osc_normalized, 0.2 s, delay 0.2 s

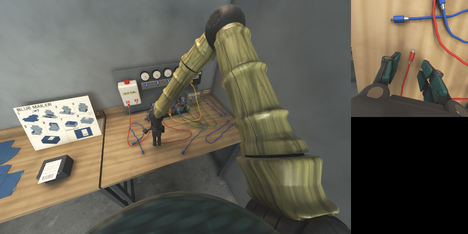R 646 -48 55, 2 9 -100, 99 -16 1, 54. Base. Head -17 44. Camera 129 -24 759, 69 -21 -69, -29 -96 0

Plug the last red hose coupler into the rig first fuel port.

[0.006, -0.023, -0.045, 0.004, 0.013, 0.023, 0.48, 0.000, 0.000, 0.000, 0.000, 0.000]
